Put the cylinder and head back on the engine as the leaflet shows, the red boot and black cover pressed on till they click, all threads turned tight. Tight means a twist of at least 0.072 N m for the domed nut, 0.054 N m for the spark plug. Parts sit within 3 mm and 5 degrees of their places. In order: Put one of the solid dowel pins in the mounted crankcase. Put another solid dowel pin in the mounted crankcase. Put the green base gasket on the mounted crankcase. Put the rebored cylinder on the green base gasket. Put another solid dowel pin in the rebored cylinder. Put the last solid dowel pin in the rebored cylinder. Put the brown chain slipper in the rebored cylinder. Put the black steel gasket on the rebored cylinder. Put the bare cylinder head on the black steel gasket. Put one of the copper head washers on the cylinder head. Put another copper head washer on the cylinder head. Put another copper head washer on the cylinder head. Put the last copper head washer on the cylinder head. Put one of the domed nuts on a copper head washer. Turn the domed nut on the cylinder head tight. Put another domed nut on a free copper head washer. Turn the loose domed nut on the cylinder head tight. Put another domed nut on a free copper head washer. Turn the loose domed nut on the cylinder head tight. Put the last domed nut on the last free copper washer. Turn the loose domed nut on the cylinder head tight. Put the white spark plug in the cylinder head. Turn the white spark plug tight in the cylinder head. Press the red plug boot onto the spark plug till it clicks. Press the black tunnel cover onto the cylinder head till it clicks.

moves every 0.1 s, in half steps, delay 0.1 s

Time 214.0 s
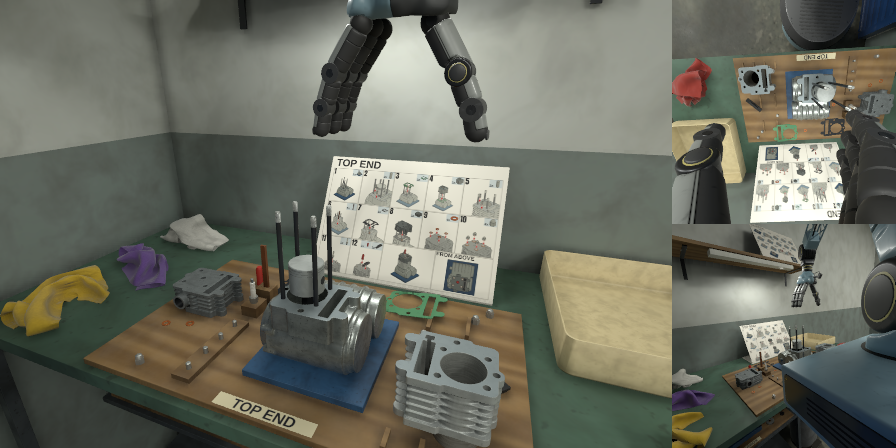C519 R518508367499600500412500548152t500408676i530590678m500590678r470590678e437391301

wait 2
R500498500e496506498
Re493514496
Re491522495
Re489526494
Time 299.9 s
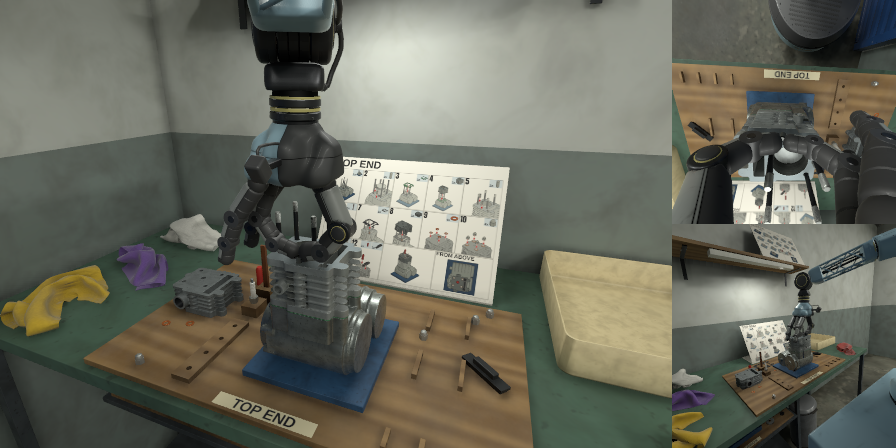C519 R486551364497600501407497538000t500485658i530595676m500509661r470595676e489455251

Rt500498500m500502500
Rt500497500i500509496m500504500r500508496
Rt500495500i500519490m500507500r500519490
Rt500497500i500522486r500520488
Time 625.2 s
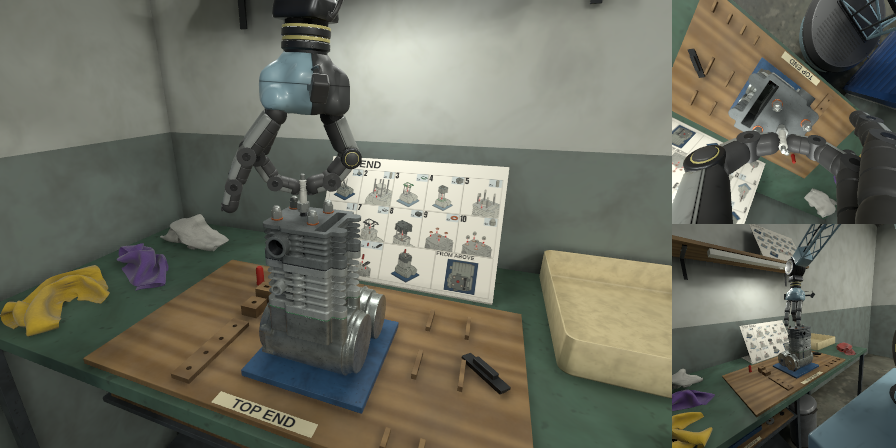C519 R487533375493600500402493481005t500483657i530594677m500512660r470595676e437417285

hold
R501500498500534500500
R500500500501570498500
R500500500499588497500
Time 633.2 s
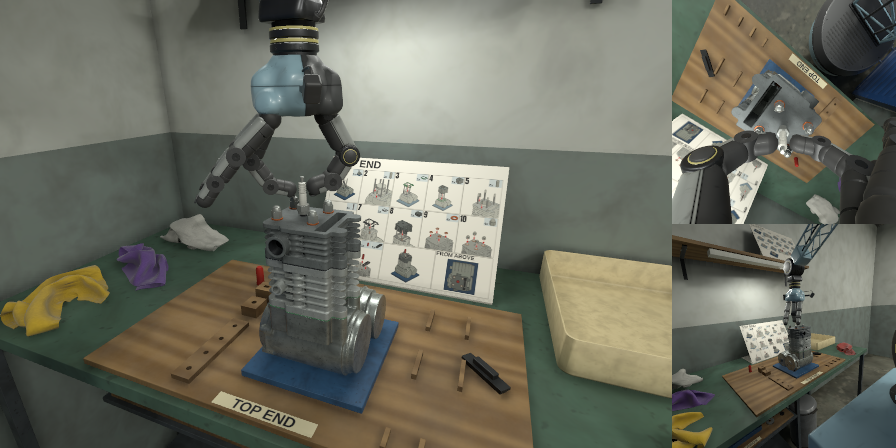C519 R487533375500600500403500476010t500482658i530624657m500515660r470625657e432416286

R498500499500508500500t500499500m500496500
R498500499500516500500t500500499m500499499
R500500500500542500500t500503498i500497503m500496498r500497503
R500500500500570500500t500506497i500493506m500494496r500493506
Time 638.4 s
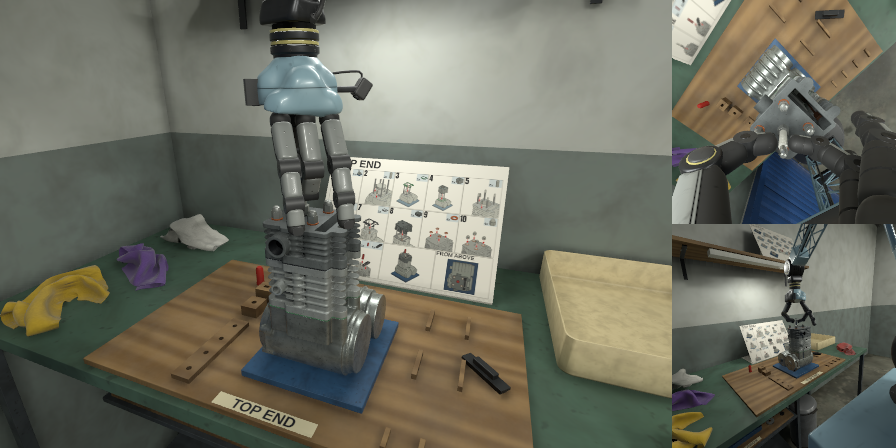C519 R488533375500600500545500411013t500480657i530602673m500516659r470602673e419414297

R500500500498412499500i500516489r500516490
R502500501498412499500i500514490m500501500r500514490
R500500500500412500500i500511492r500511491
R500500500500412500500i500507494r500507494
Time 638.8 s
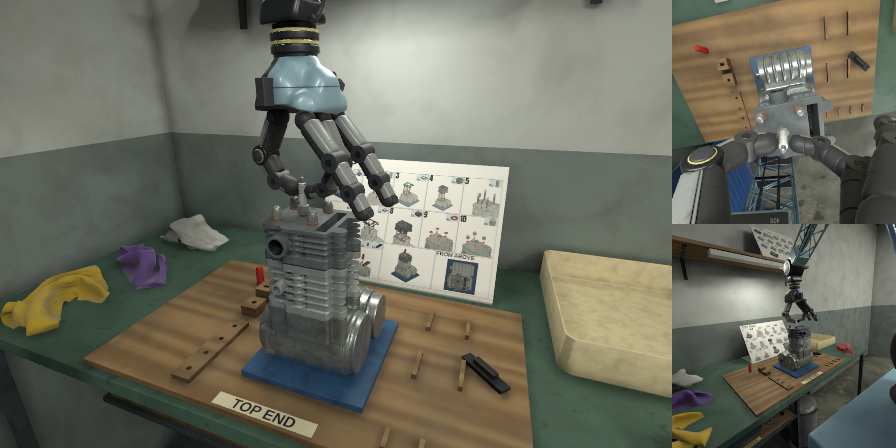C519 R488534375500600500589499455013t500481658i530622660m500517659r470620661e421414295

R500500500500412500500r500504496
R499500502500412500500i500502498
R500500500500412500500i500503497
R500500500500412500500i500503497r500501499
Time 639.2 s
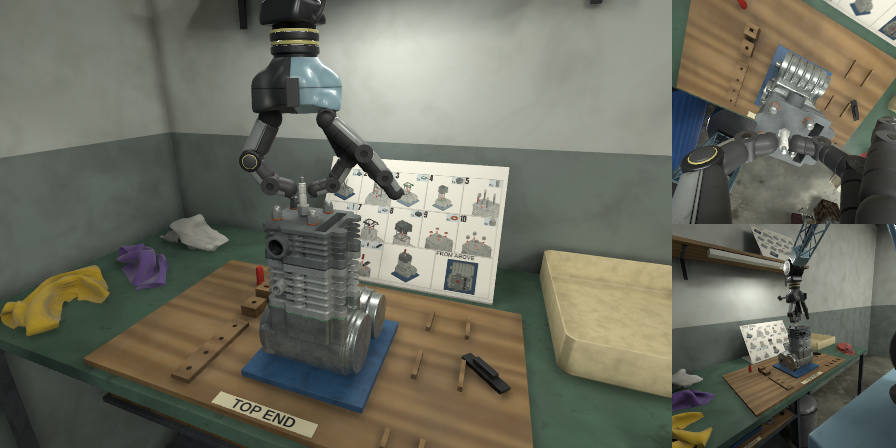C519 R488534375500600500599500516013t500481658i530621660m500517660r470624657e422414294

R500498500500412500500i500505496r500501500
R499500502498412499500
R500500500498412499500i500505496
R500500500500412500500i500504497
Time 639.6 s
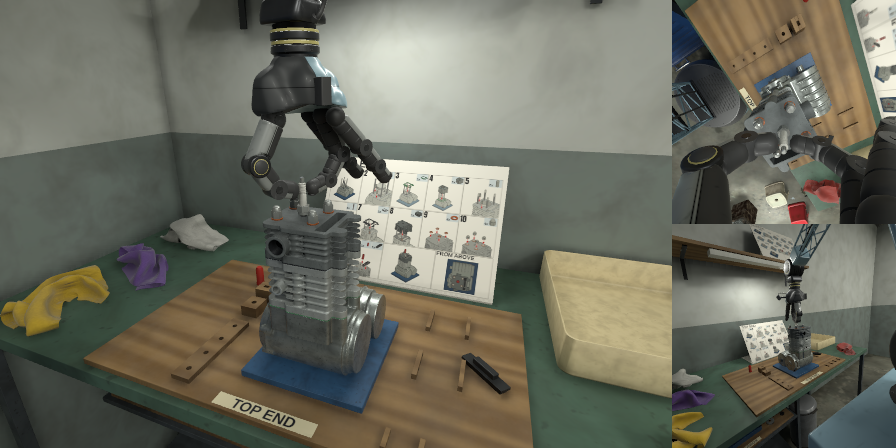C519 R487534376501600500570500571013t500481658i530623658m500517660r470625656e424415293

R500500500500412500500i500502498
R500500500500412500500e515502490
R498500499498412499500
R500498500498412499500
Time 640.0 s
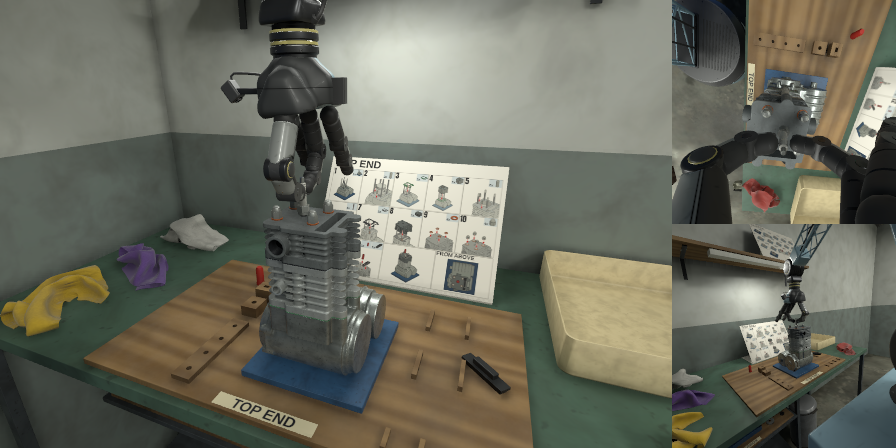C519 R487534376500600500515500599013t500481658i530623659m500517660r470625657e426415291

R498498499500412500500
R500500500500412500500
R501500498500412500500
R500500500498412499500
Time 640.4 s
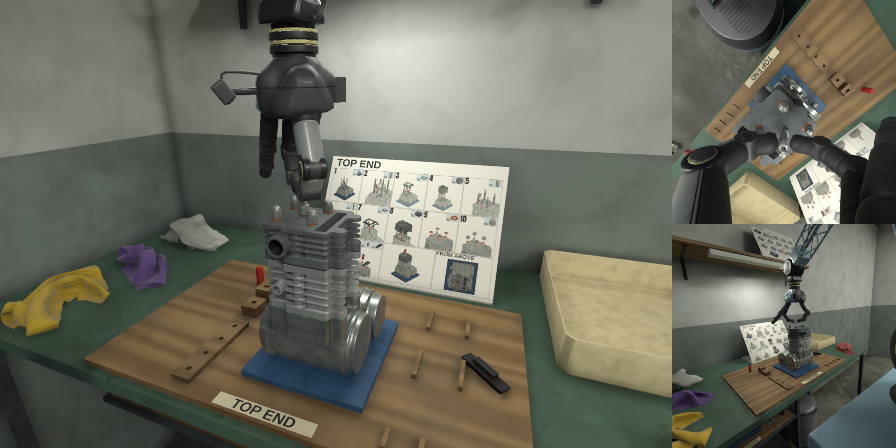C519 R487534375500600500454500589013t500481658i530623659m500517660r470625657e427415289

R497500501498412499500
R498500499498410499500
R501500498499408502500
R501500498499408502500
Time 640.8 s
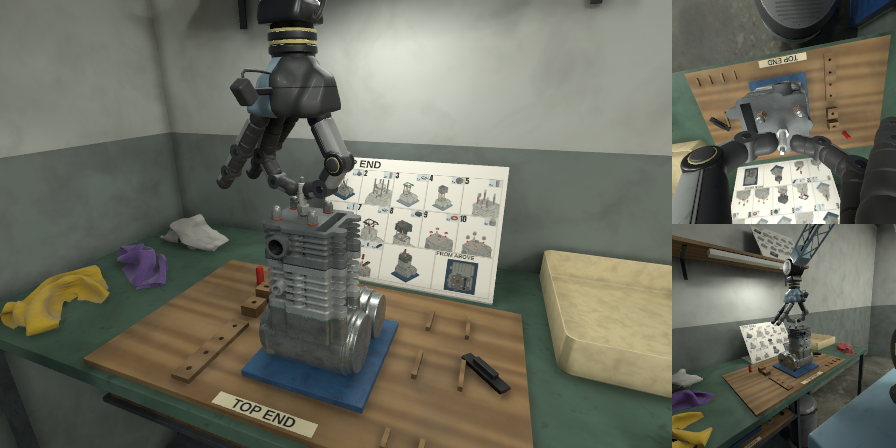C519 R487533375500600500410500543013t500481658i530623659m500517660r470625657e429415288

R500500500500408500500e519504485
R498500499501408498500
R501500498500434500500
R500500500500470500500
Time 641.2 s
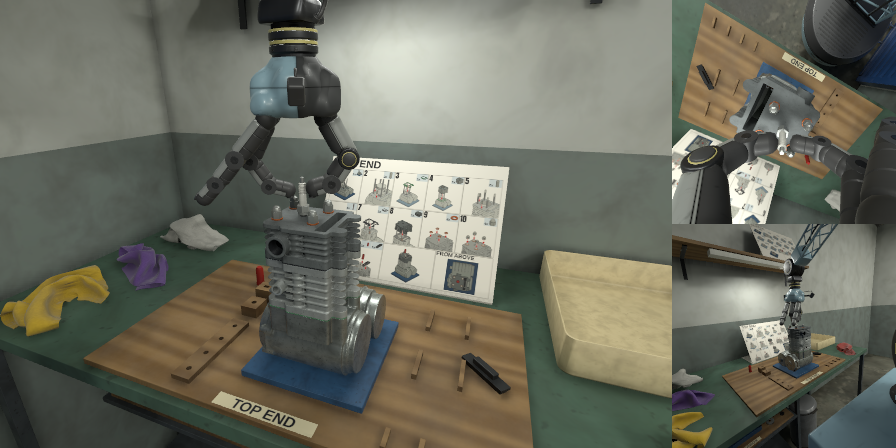C519 R487534375500600500401500485013t500481658i530623659m500517660r470625657e433416285

R499500502500494500500t500499500
hold
Rt500500501i500502498
R502500501500494500500t500501500m500497500
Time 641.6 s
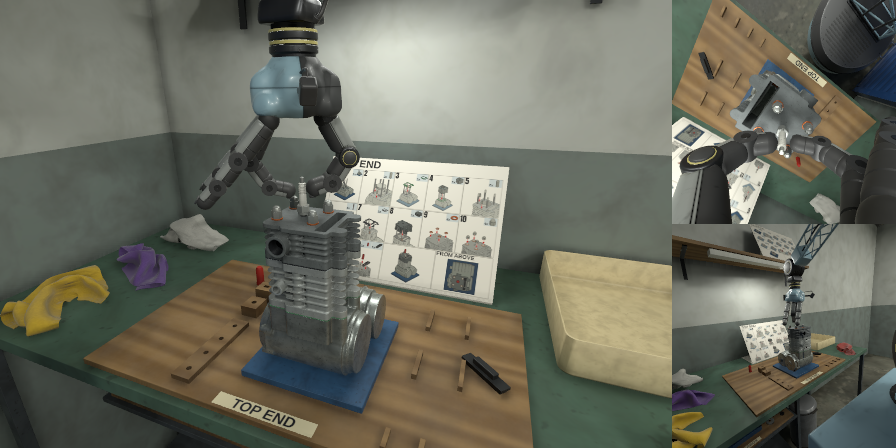C519 R487534375500600500402500482014t500480658i530623659m500517660r470625657e433416285

R500498500500486500500m500496501
Rm500496501
R500498500500500500500m500495500
R500500500500508500500m500495500
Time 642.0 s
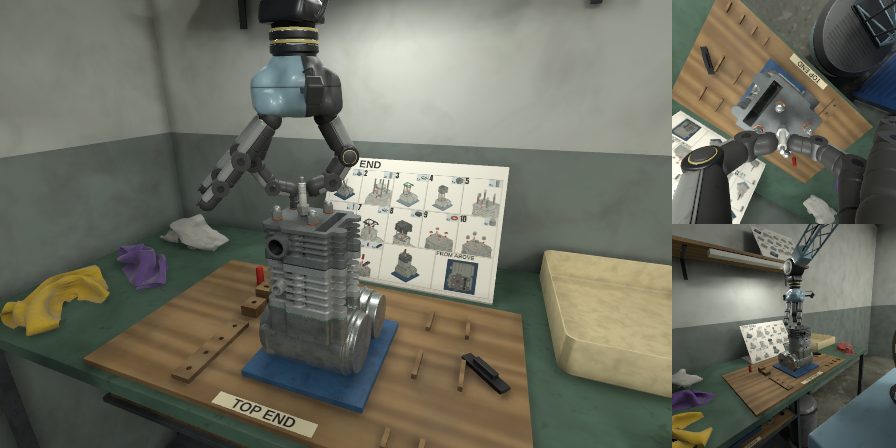C519 R487533375500600500403500476009t500481658i530622660m500513660r470625657e433416285

R500500500500512500500m500498500
R500500500500532500500t500502499i500502498m500497498r500499501
R502500501500562500500t500504498i500499501m500494496r500496504
R502500501500582500500t500506497i500494504m500491494r500492507
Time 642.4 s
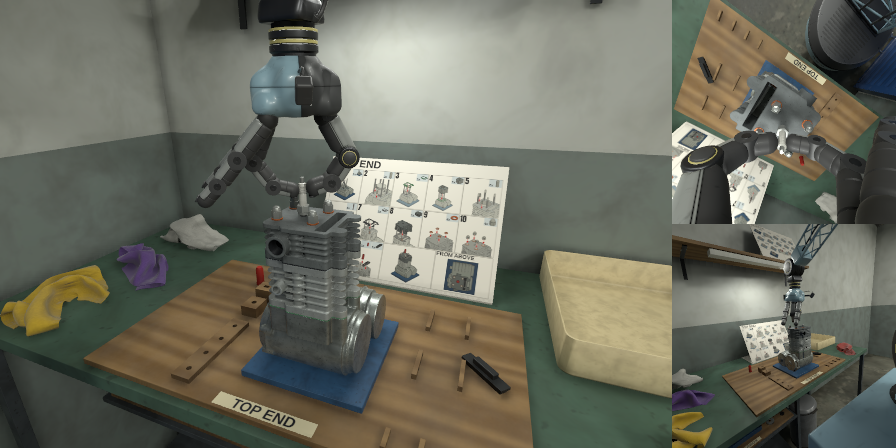C519 R487533375500600500400500500007t500481658i530621660m500512660r470624658e432416286

R502500501500588500500i500492506r500491507
R502500501500588500500t500506498i500492506m500490495r500492507
R502498501500588500500t500505498i500492505r500492506
R502498501500586500500i500492505r500492505
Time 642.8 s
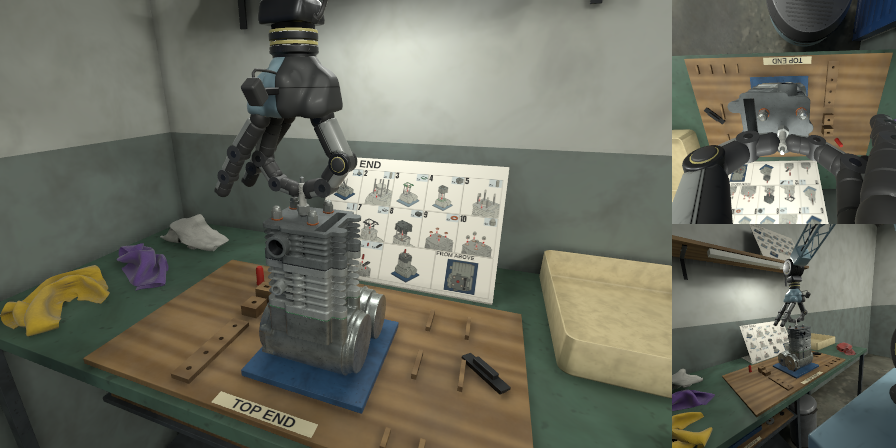C519 R487533375500600500419501559005t500483657i530612667m500512660r470613666e429415288

R502500501502586501500i500492505r500492505
R502500501502588501500i500492505r500494504
R503500499500588500500i500492505r500493504
R503500499500588500500
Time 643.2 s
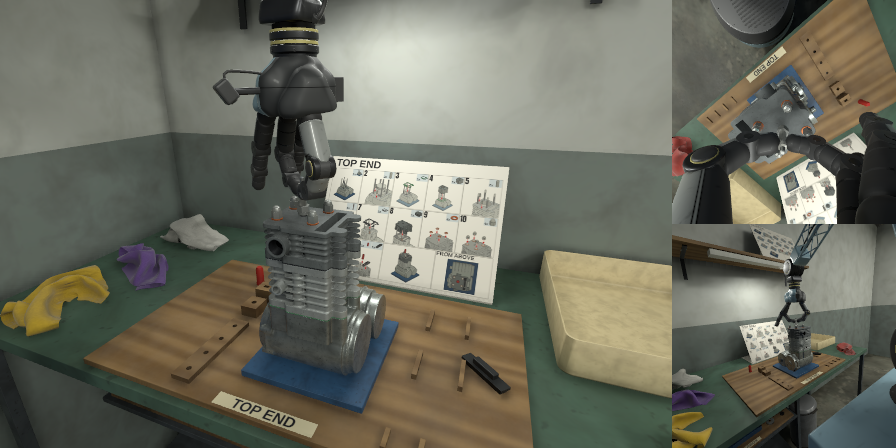C519 R487533376500600500468500595005t500483657i530602673m500511660r470605672e427415290

R501500498500588500500
R501500498500588500500r500497501
R501500498500588500500
R501500498502588501500r500497501
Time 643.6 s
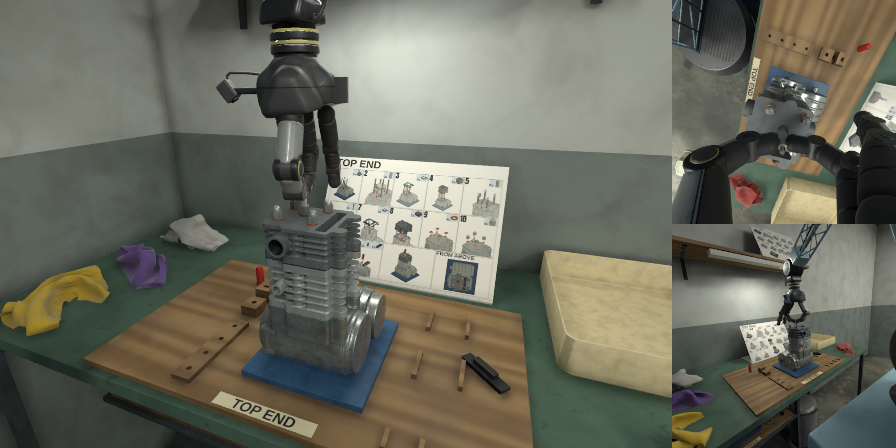C519 R488533376501600500530500595005t500483657i530599675m500511660r470599674e425415292

R502500496502588501500r500496502
R502500496500588500500
R500500496500588500500
R499500497500586500500e497500501
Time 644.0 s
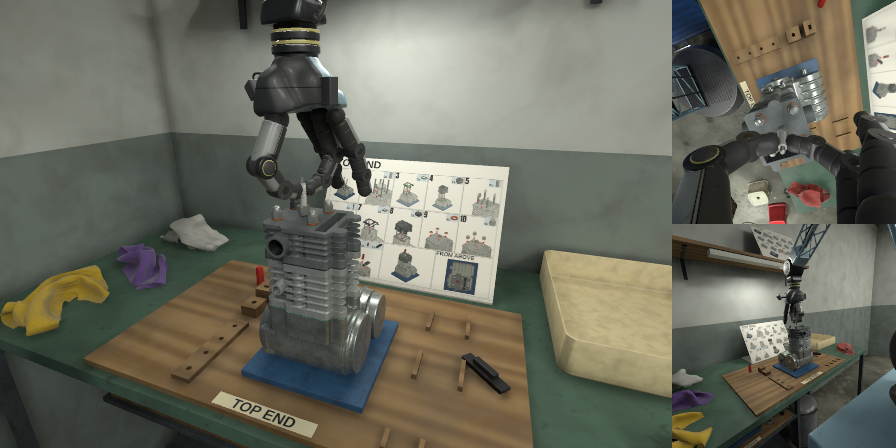C519 R488534376501600500580500559005t500483657i530599675m500511660r470596676e423415294

R499500497502586501500
R500502496502588501500
R497500496500588500500
R497500496499588502500
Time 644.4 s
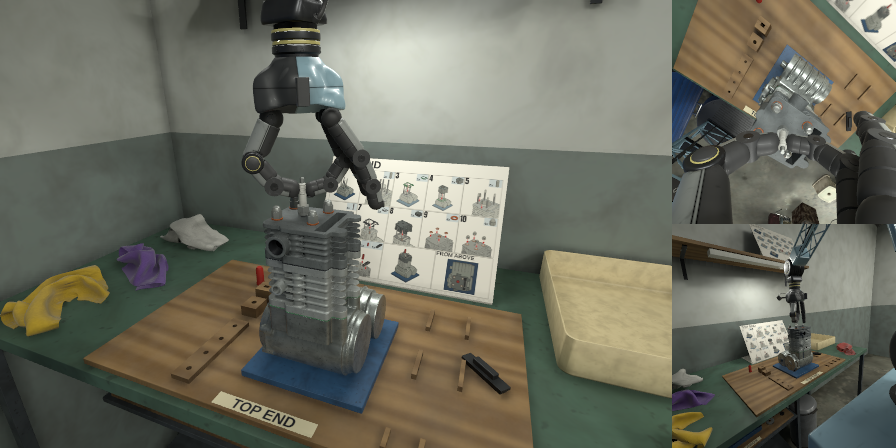C519 R488533376501600500600499501005t500483657i530599675m500511660r470595676e422415294

R497502496502588501500
R497502496502588501500
R497500496500588500500
R496502498499588502500
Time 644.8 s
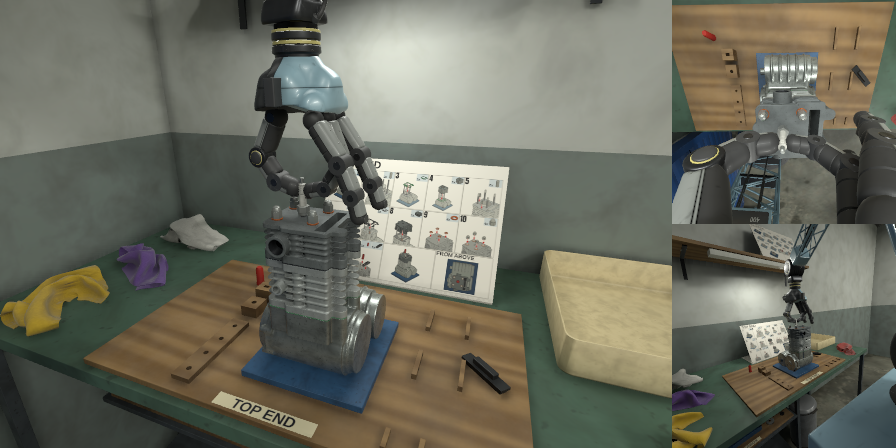C519 R488534375500600500582500442005t500483657i530599675m500511660r470595676e421415296

R496500498500586500500
R496502498500586500500
R496502498500588500500
R496502500500588500500
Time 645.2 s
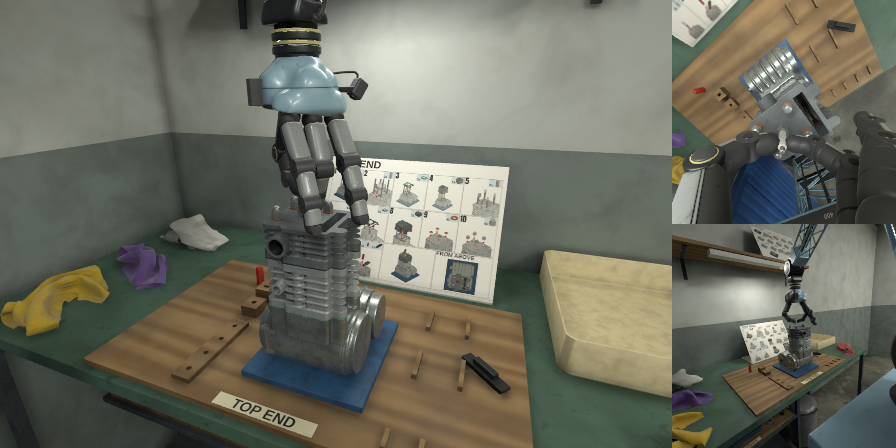C519 R488534375500600500533500405005t500483657i530599675m500511660r470595676e419415297

R496500500500586500500
R497500501500562500500
R497502501500530500500
hold
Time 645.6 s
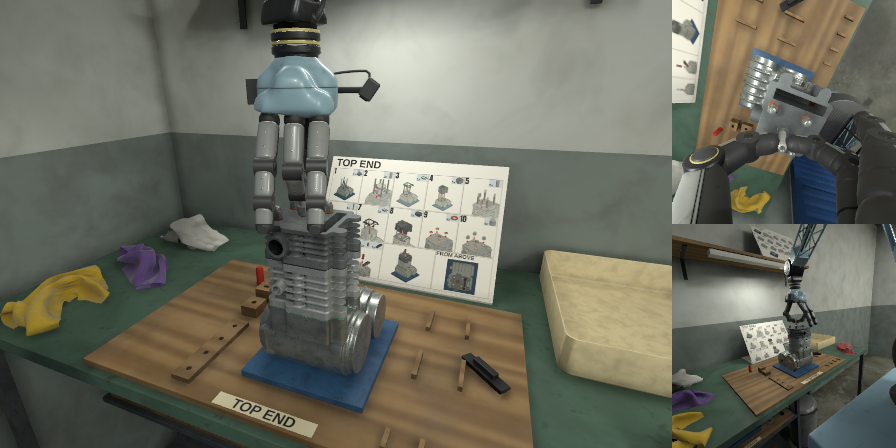C519 R488534375500600500489500401005t500483657i530599675m500511660r470595676e418415298

hold
R497500501500532500500
R497500501500562500500t500504498m500493496
R497502501500556500500t500501499m500497499
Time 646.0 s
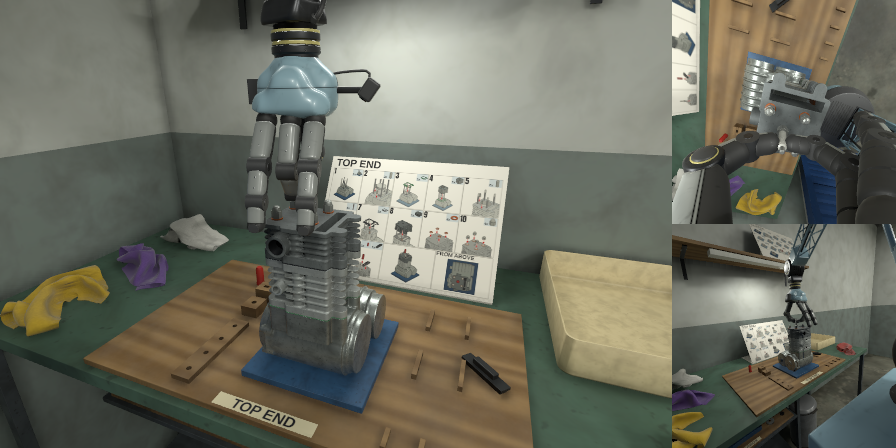C519 R488534375500600500468500405005t500483657i530599675m500511660r470595676e417415299

R497502501500526500500t500499500m500501500
R497500501500500500500
R499500502500482500500t500499500m500501500
R500500500500454500500t500499500m500501500
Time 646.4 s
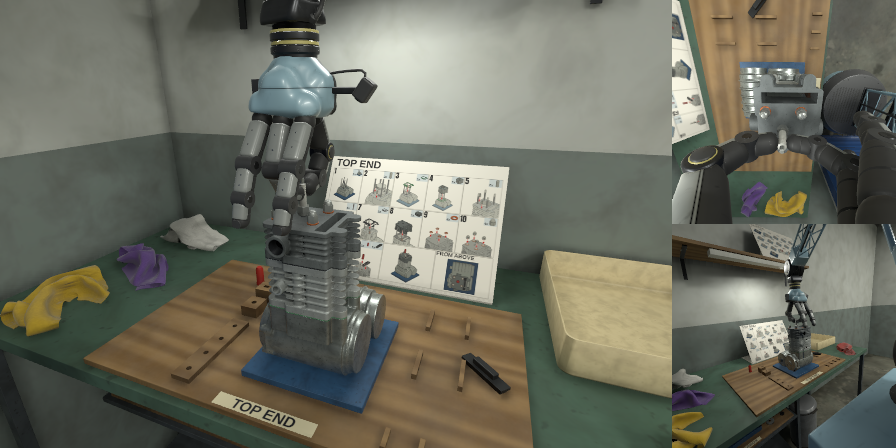C519 R487534375500600500461500408008t500481658i530599675m500513660r470595676e417415299

R501500498500428500500t500497500m500503500
R501500498500414500500t500496500e513498489
R502500501500410500500t500497500
R502500501500412500500t500499500i500512493m500503500r500513493
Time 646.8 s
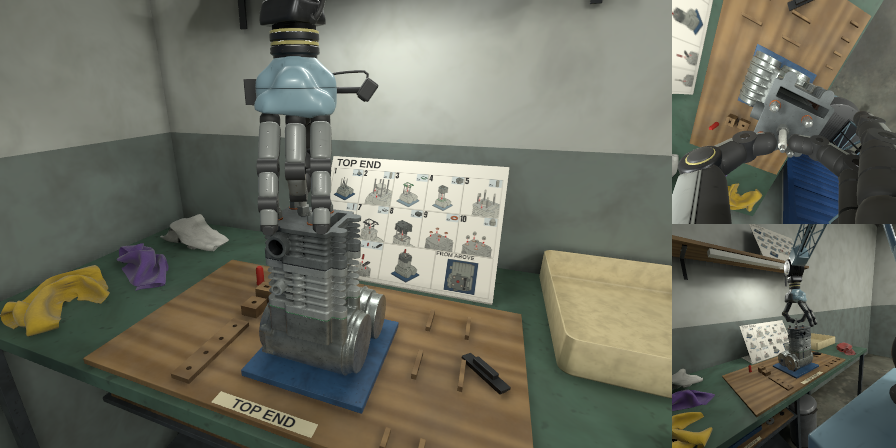C519 R488534375500600500516500401014t500478658i530599675m500515660r470595676e419414297

R499500502500412500500t500502500i500518488r500517491
R500500500500412500500i500519487r500517490
R503500499500412500500i500513490r500514490
R503500499500412500500i500509493r500513490
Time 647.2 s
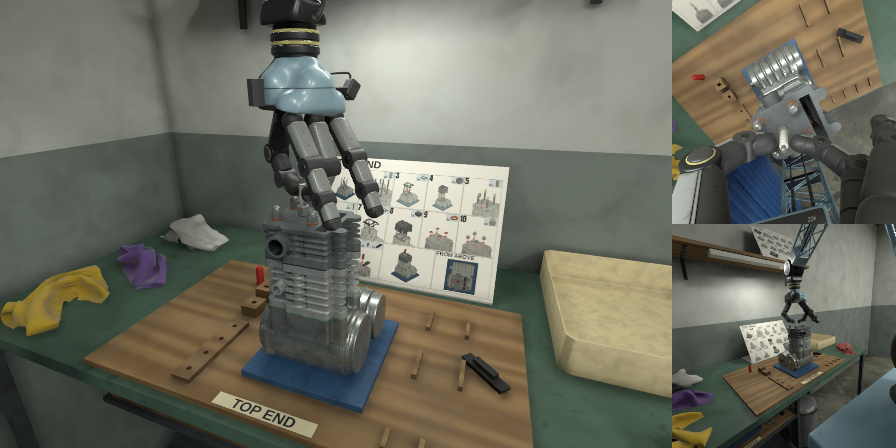C519 R488534375500600500571500430015t500480658i530618662m500518660r470614666e420414296

R500500500500412500500i500506495r500510492
R499500502500412500500r500506495
R500500500500412500500
R500500500500412500500i500501499r500501499
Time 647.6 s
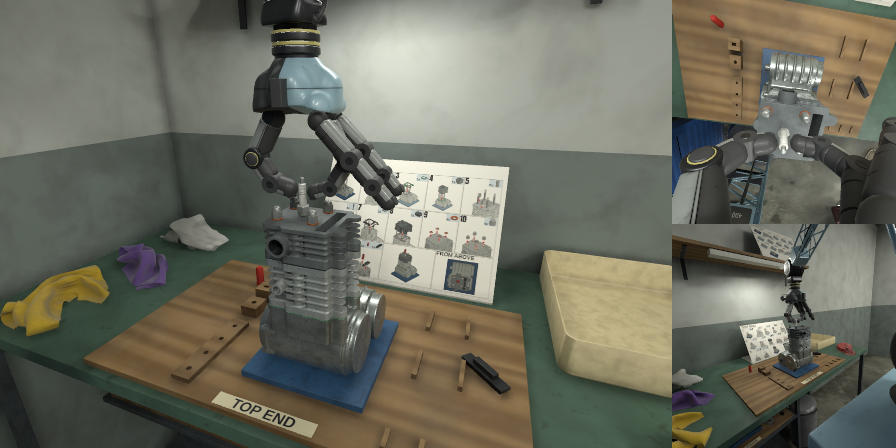C519 R488534375500600500599500485014t500480658i530624658m500518660r470624658e422414295

R500500500500412500500
R500500500500412500500
R499500502500412500500
R500498500500412500500r500502498
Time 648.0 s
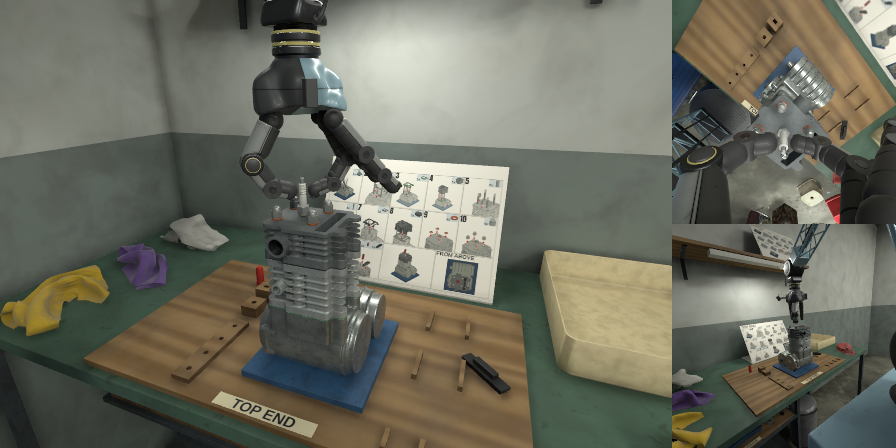C519 R488534375500600500589500546014t500480658i530625657m500518660r470623659e423415294

R500498500500412500500
R500500500500412500500e513502489
R500500500500412500500
R500500500500412500500r500503497
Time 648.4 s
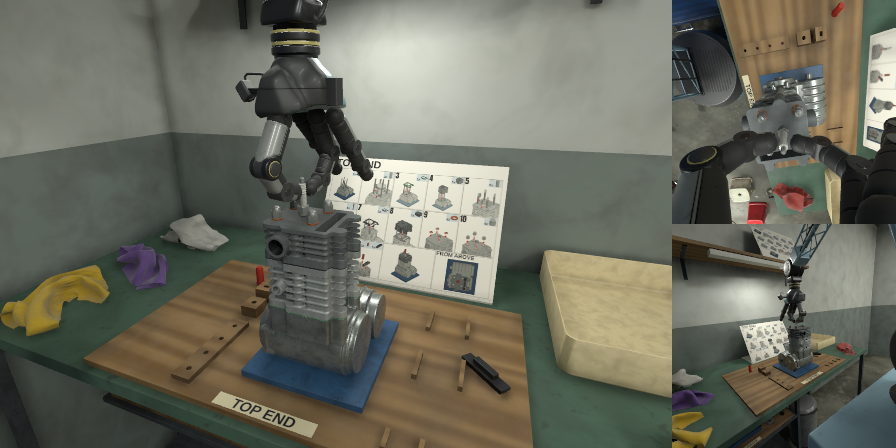C519 R488534375500600500544500590014t500480658i530625657m500518660r470623659e425415292

R497500501500412500500
R497500501498412499500
R500500500498412499500
R500500500500412500500
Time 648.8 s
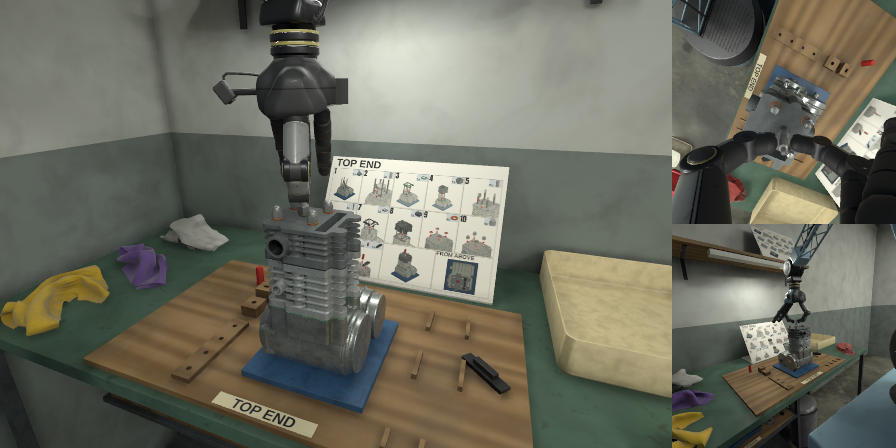C519 R487534376500600499483501598014t500480658i530625657m500518660r470623659e427415291

R501500498500412500500
R499500497500412500500
R498500499500412500500
R500500500500410500500
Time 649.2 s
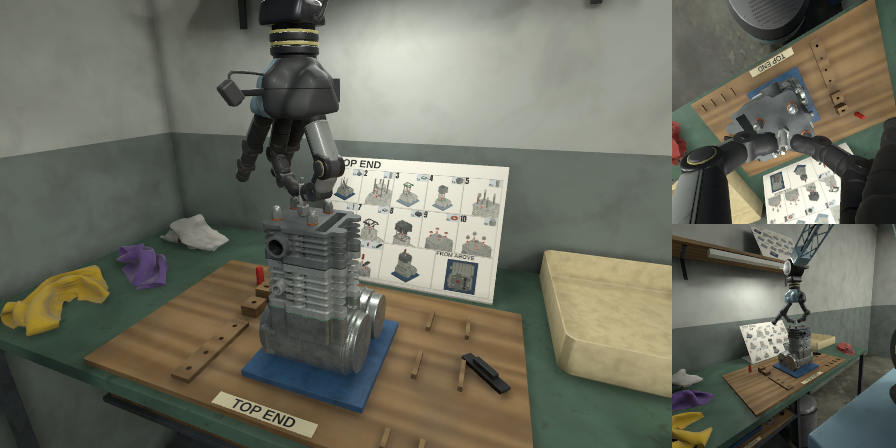C519 R487534375500600500428500569014t500480658i530625657m500518660r470622659e428415289

R500500500500408500500e518504487
R500500500498408499500
R501500498498408499500
R500498500500408500500
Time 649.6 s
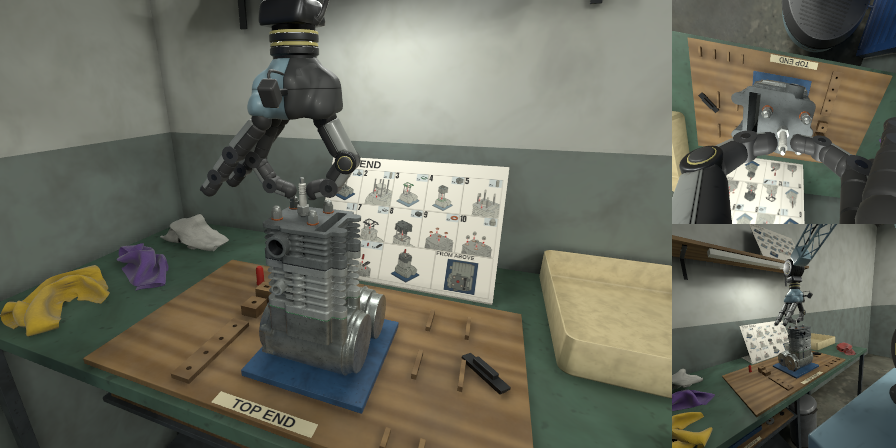C519 R487534375500600499401500511014t500480658i530625657m500518660r470622659e432416287

R500500500500434500500
R501500498500470500500
hold
hold
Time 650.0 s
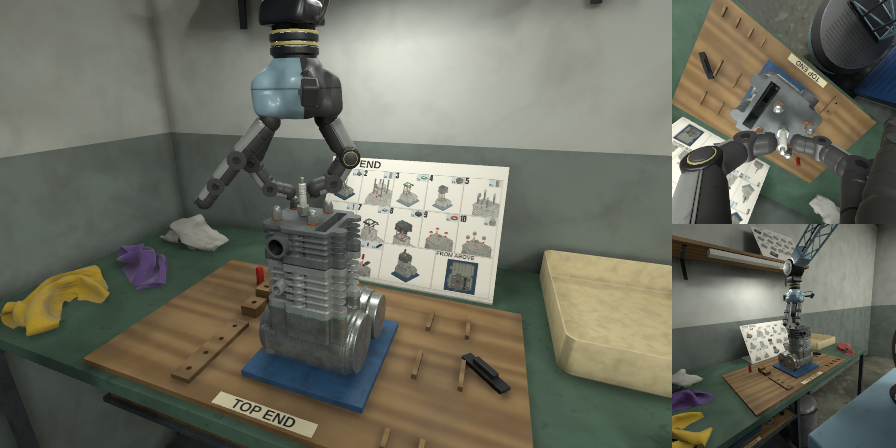C519 R487534375500600500402500481014t500480658i530625657m500518660r470622659e433416286

R500498500500492500500m500499499r500502498
R500498500500486500500t500504500m500495499
R500498500502492501500t500505500m500495500
R500500500502504501500m500495500
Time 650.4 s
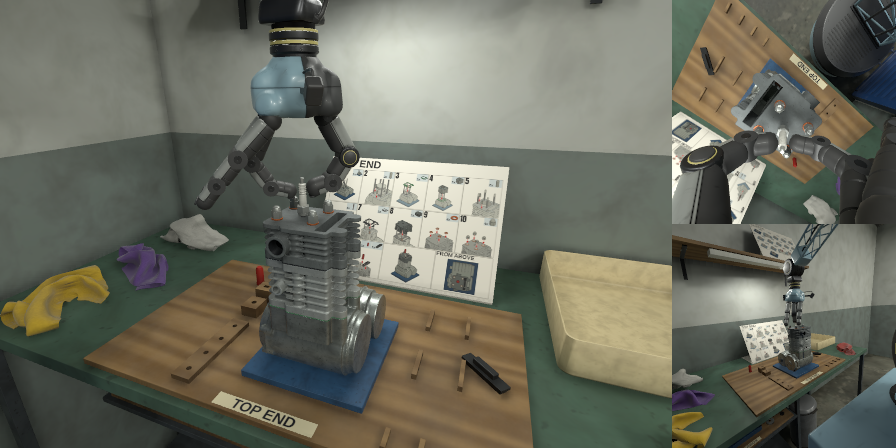C519 R487534375500600500403500475009t500482658i530625657m500514660r470622660e433416285

R500500500500510500500t500499500m500495500
R498500499500516500500t500500499m500498499
R500500500500540500500t500503498i500496503m500496497r500501499
R500500500500568500500t500506497i500493506m500493495r500497503
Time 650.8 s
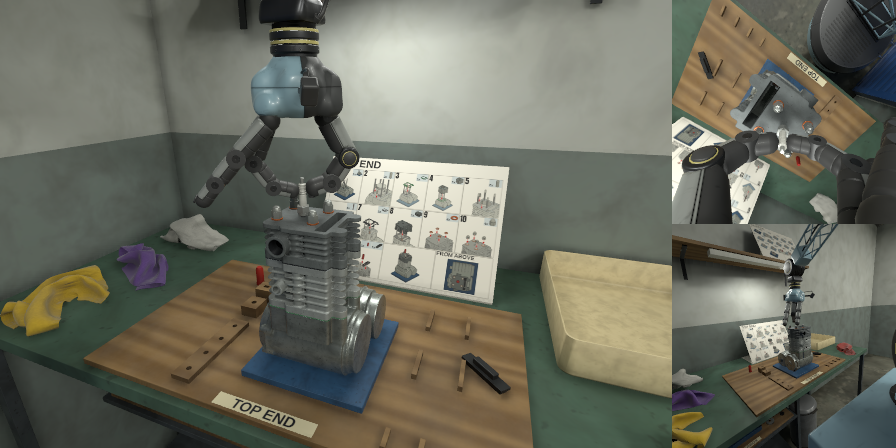C519 R487534375500600500401500490007t500482658i530624658m500512660r470621660e432416286

R499500502500586500500i500493506m500492495r500493506
R499500502500588500500t500506498i500492506m500491496r500492506
R502500501500588500500i500492506r500492506
R502500501500588500500t500506497i500492506r500493505
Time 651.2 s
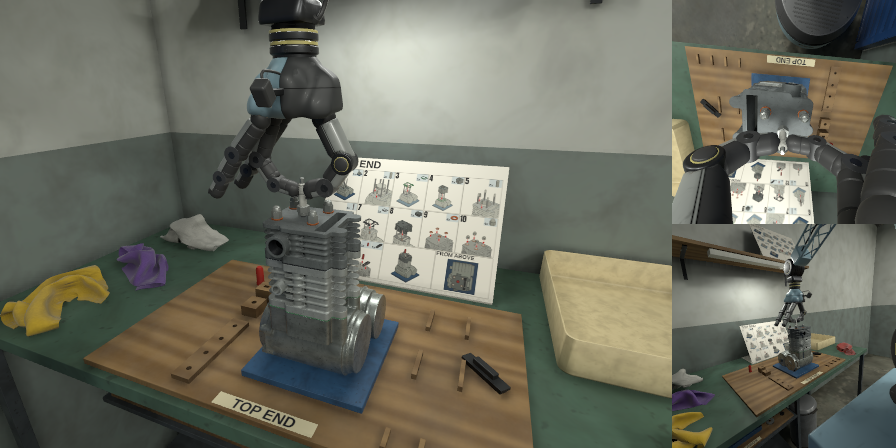C519 R487534375500600500413500549005t500484657i530614665m500512659r470613667e429415288

R502500501500588500500i500492505r500493504
R502500501500588500500i500492505r500496503
R502500501502588501500i500492505r500496502
R502500501502588501500i500492504r500496502
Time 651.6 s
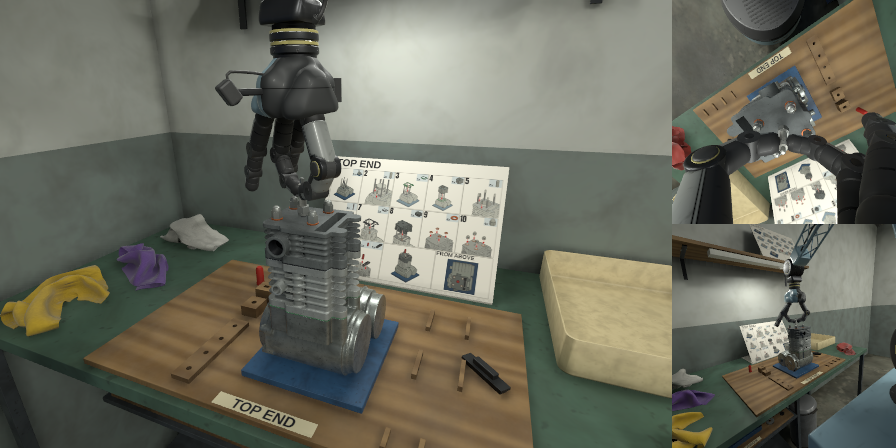C519 R487534376500600500459500591005t500484657i530605672m500512660r470608670e427415290

R502500501500588500500i500494503r500500499
R502500501499586502500
R503500499500586500500i500496502r500508495
R503500499500588500500
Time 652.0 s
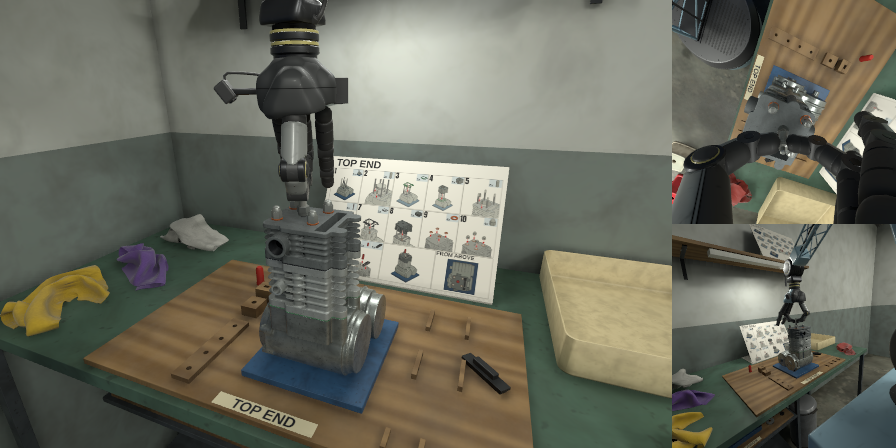C519 R488534376500600500519500598005t500484657i530599675m500512660r470602674e425415292

R501500498500588500500e496500503
R501500498501588503500
R502500496502588501500
R501500498500588500500
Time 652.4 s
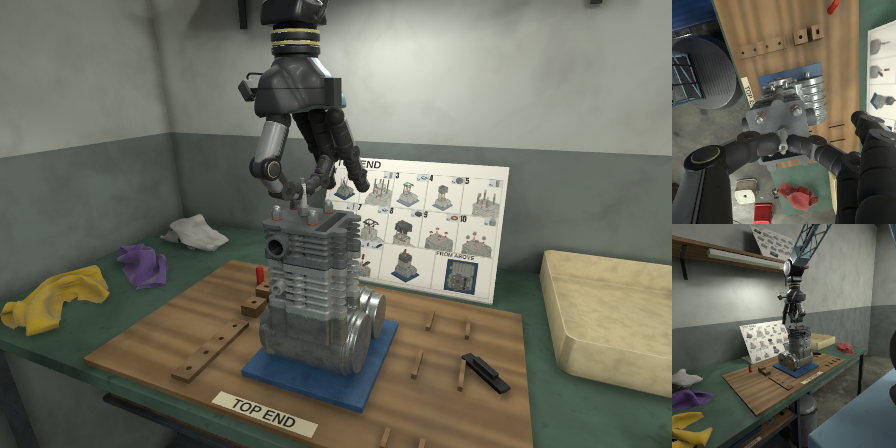C519 R488534376500600500573500568005t500484657i530596676m500512660r470604673e424415293

R502500496500588500500
R502502496501588503500
R499500497502588501500
R500500496500588500500
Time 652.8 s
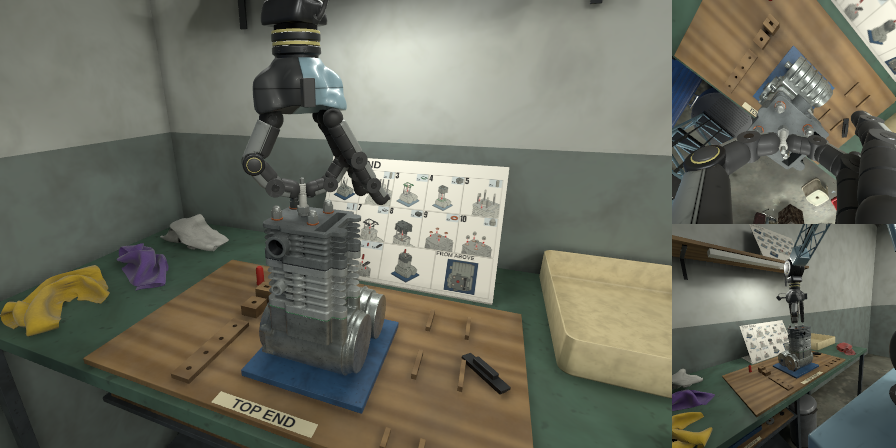C519 R488534376500600500599500512005t500484657i530596676m500512660r470604673e422415294

R500500496500586500500
R499502497499586502500
R499500497502588501500
R499502497500588500500
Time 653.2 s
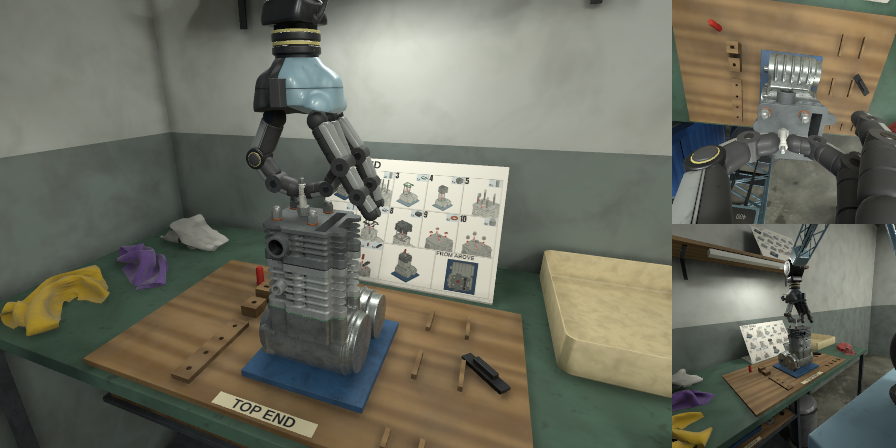C519 R488534375500600500588500452005t500484657i530596676m500512660r470604673e421415296

R497500496500588500500
R497502496500588500500
R497500496502588501500
R496500498502588501500
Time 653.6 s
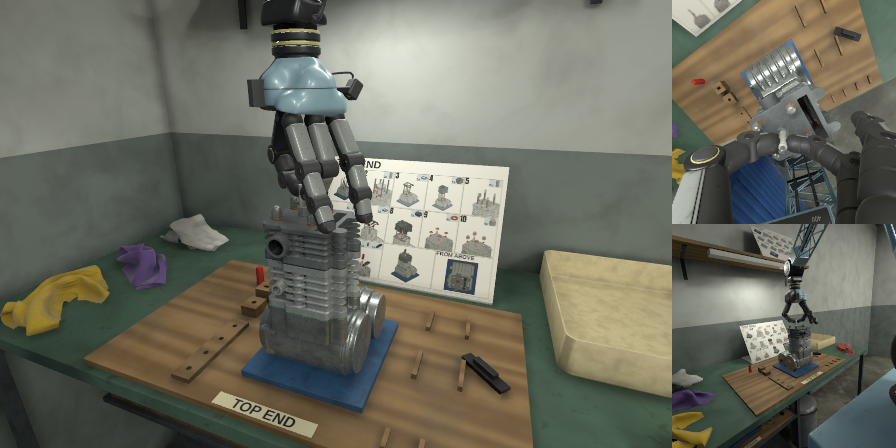C519 R488534375500600500543500410005t500483657i530596676m500512660r470604673e419414297

R496502498500588500500
R496502498500586500500e499500502
R496502498500586500500
R498500499502582501500
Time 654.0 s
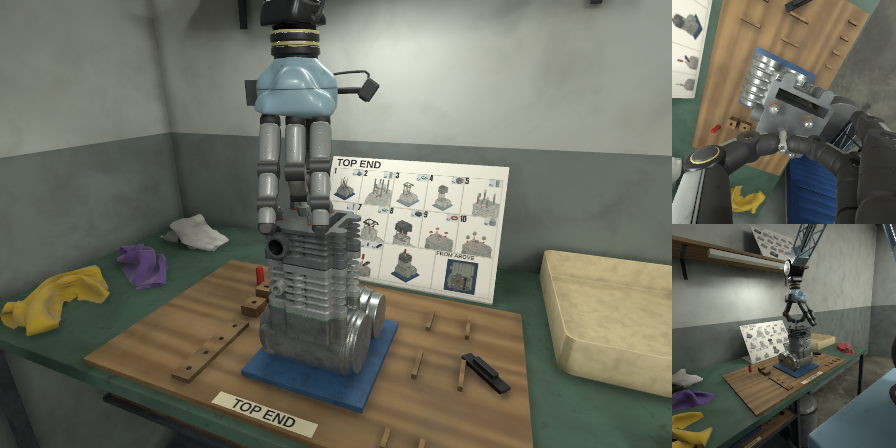C519 R488534375500600500482500402005t500483657i530596676m500511660r470604673e418414297

R497500501500554500500
hold
R498502499500502500500
hold
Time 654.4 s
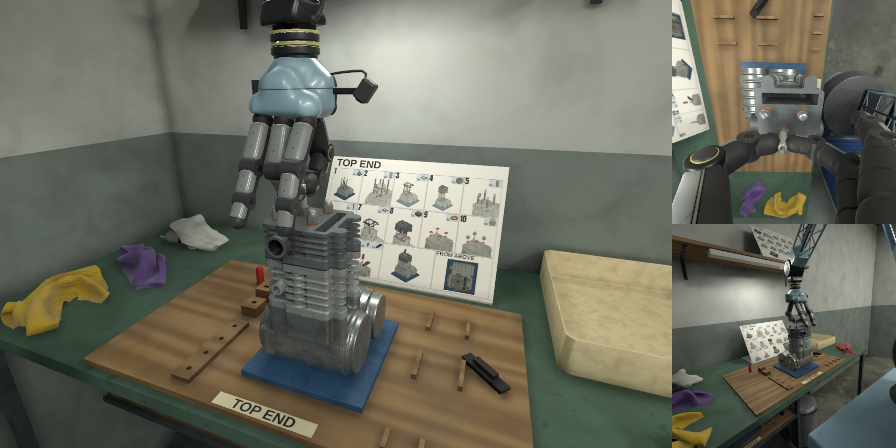C519 R488534375500600500459500409005t500483657i530596676m500511660r470604673e417414298

R498500499500500500500t500504498i500499500m500494496r500503498
R497500501500504500500t500501499m500498499r500501499
Rt500499500i500501500m500501500r500501500
R498502499500496500500i500501500
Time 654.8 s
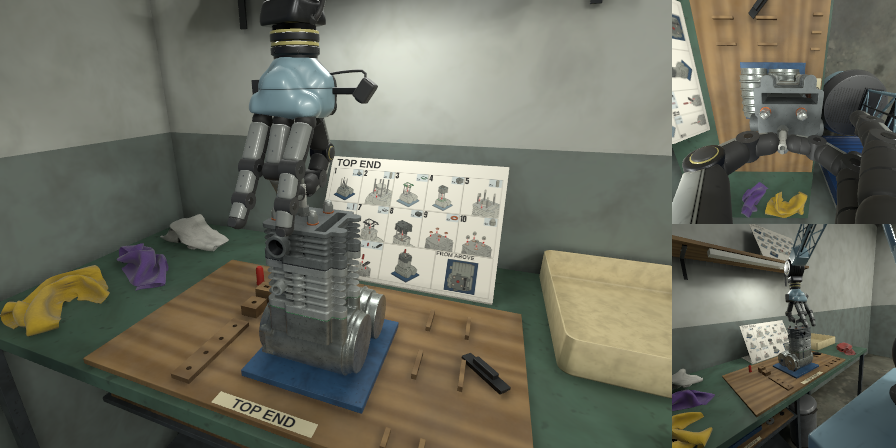C519 R487534375500600500457500410007t500482658i530595676m500512660r470602674e417414298

R498502499500482500500t500499500m500501500
R500500500500456500500t500499500m500501500
R500500500500430500500t500497500i500503498m500504500r500502499
R502500501500416500500r500501500
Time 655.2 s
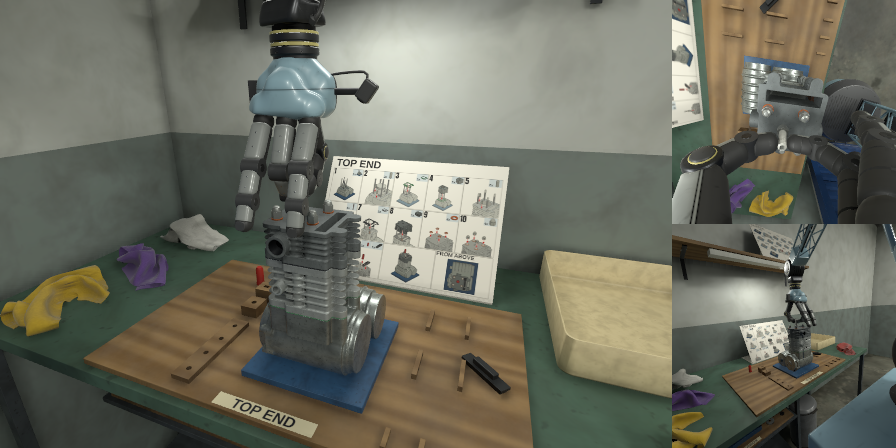C519 R487534375500600500484500401010t500481658i530597676m500514660r470605672e418414298

R503500499500412500500m500502500r500501499
R503500499500412500500t500501500i500513493m500502500r500509494
R500500500500412500500i500516490r500511492
R500500500500412500500i500516490r500511492
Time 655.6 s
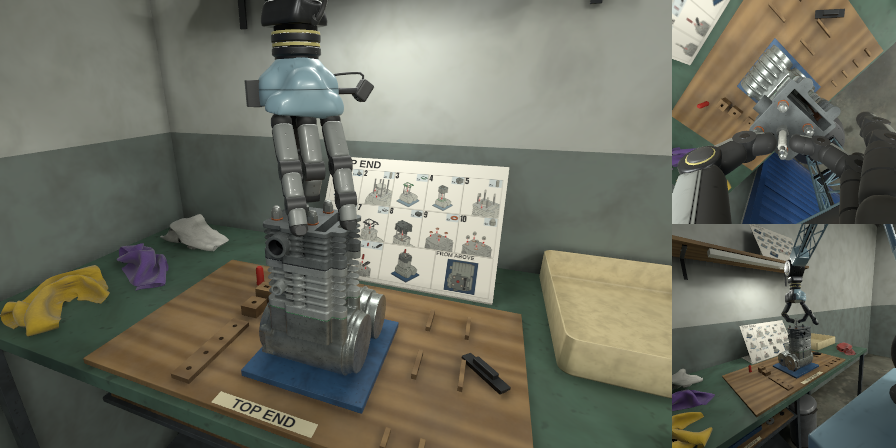C519 R488534375500600500545500411014t500480658i530608669m500517660r470613667e419415297

R499500502500410500500i500514489
R500500500501410498500i500511492r500506495
R500500500501410498500i500507494r500505496
R500498500500410500500i500504497r500505496
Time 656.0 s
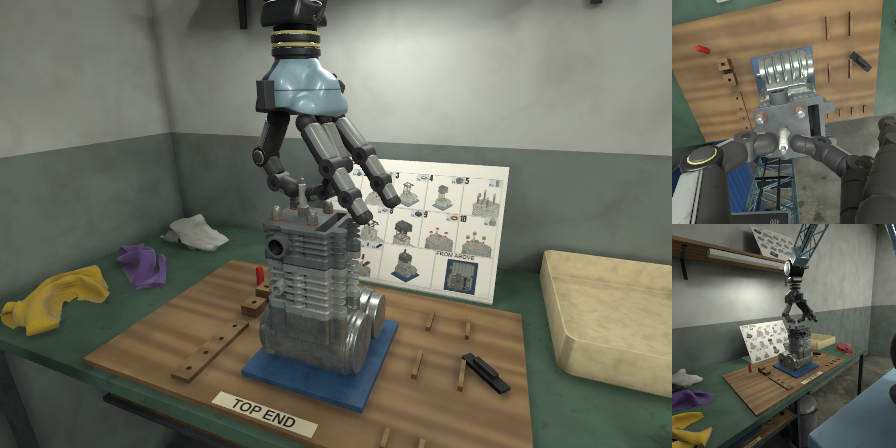C519 R488534375500600500589500455014t500480658i530623658m500517660r470616665e420414295

R502498501500408500500r500505496
R502500501500408500500r500505496
R500500500500410500500r500505495
R499500502498410499500r500505496
